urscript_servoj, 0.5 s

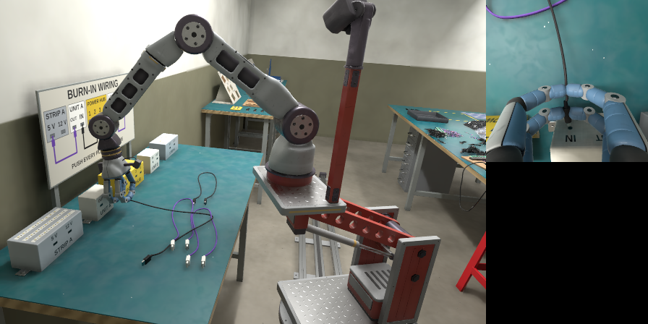R joints 2 48 94 4 48 -73, 839 -8 42, -18 7 -98, 38 92 -1, 0, tips 18 -7 132, 18 6 133, -18 10 129, -18 -11 130. Torso joints 409. Base. Camera 728 1077 570, -23 -91 -34, -97 23 6
servoj([0.0398, 0.8390, 1.6482, 0.0785, 0.8414, -1.2756])
rq_move(255)
set_thumb([0.018, -0.007, 0.132])
set_index([0.018, 0.006, 0.133])
set_middle([-0.018, 0.010, 0.129])
set_ring([-0.018, -0.011, 0.130])
set_torso([0.409])
set_base([0.000, 0.000, 0.0000])

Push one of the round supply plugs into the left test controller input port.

servoj([0.0277, 0.8234, 1.6883, 0.0471, 0.7287, -1.2171])
set_thumb([0.018, 0.013, 0.115])
set_index([0.018, -0.024, 0.107])
set_middle([-0.018, -0.014, 0.111])
set_ring([-0.018, 0.015, 0.111])
set_base([0.000, 0.000, 0.0002])
